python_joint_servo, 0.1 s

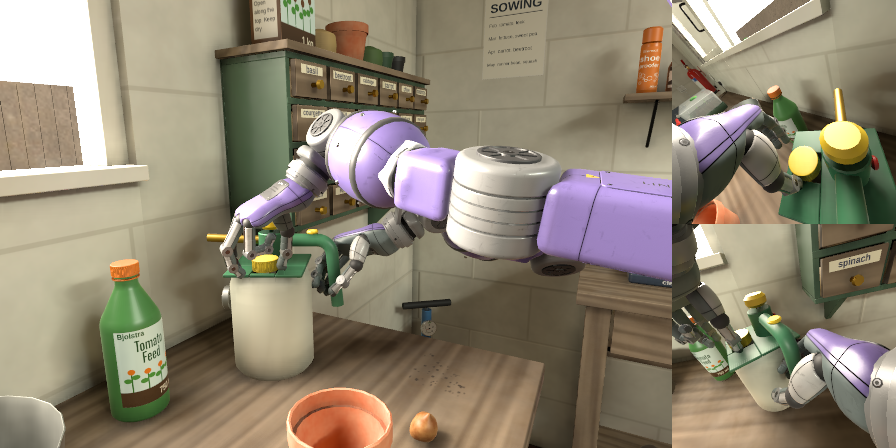R joints 94 13 -55 84 -149 65 -89, 674 79 142, 22 67 -71, 95 -31 0, 24, tips 15 28 124, 21 66 126, 4 67 125, -13 67 122. L joints 125 11 -81 43 -134 93 -92, 733 179 196, 16 -2 -99, -51 -86 -6, 53, tips 17 -9 124, 24 -77 126, 7 -77 125, -10 -40 66. Torso joints 402. Camera 301 669 388, 50 -84 -20, -86 -51 -2
right.servo_j([1.633, 0.231, -0.956, 1.465, -2.593, 1.139, -1.551])
right.gripper.move(0.024)
right.move_thumb(0.015, 0.028, 0.124)
right.move_index(0.021, 0.066, 0.126)
right.move_middle(0.004, 0.067, 0.125)
right.move_ring(-0.013, 0.067, 0.122)
left.servo_j([2.181, 0.196, -1.409, 0.745, -2.339, 1.617, -1.608])
left.gripper.move(0.053)
left.move_thumb(0.017, -0.009, 0.124)
left.move_index(0.024, -0.077, 0.126)
left.move_middle(0.007, -0.077, 0.125)
left.move_ring(-0.010, -0.040, 0.066)
torso.move(0.402)

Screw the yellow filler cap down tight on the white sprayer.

right.servo_j([1.633, 0.230, -0.956, 1.464, -2.593, 1.141, -1.550])
right.move_middle(0.004, 0.066, 0.125)
right.move_ring(-0.013, 0.064, 0.121)
left.servo_j([2.183, 0.188, -1.412, 0.737, -2.344, 1.620, -1.597])
left.gripper.move(0.047)
left.move_thumb(0.019, -0.017, 0.125)
left.move_index(0.024, -0.078, 0.126)
left.move_middle(0.007, -0.079, 0.125)
left.move_ring(-0.010, -0.040, 0.065)
